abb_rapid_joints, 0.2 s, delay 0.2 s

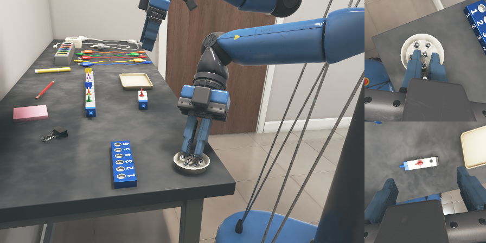R joints 0 0 112 1 -96 -4, 486 -214 915, 27 2 -96, 7 -100 0, 94. L joints -42 0 77 -39 -91 111, 392 125 769, 27 60 -76, 91 -42 0, 15. Torso joints 745. Camera 478 622 1049, -11 -91 -40, -99 10 6
T_ROB_R: MoveAbsJ [0.3,-0.1,111.9,1.0,-96.2,-4.0], vmax, fine, tool0;
T_ROB_R: g_MoveTo 94.0;
T_ROB_L: MoveAbsJ [-41.6,-0.5,77.4,-38.8,-90.8,110.9], vmax, fine, tool0;
T_ROB_L: g_MoveTo 15.3;
Set_torso [744.9];

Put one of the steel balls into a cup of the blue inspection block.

T_ROB_L: MoveAbsJ [-41.7,-0.3,76.8,-38.8,-90.4,111.2], vmax, fine, tool0;
T_ROB_L: g_MoveTo 11.3;
